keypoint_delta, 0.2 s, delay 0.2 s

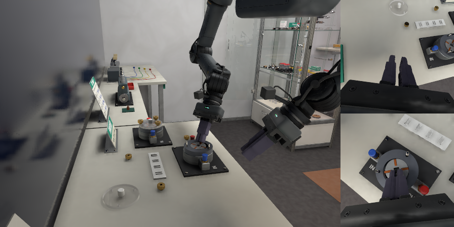R 104 374 810, -32 84 -45, -82 -1 57, 4. L 190 293 555, -66 74 11, 16 0 99, 13. Base. Camera 1299, 0 33 95, 100 1 0

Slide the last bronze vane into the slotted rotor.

R501500500512500492487500509 L500500500 B500500500
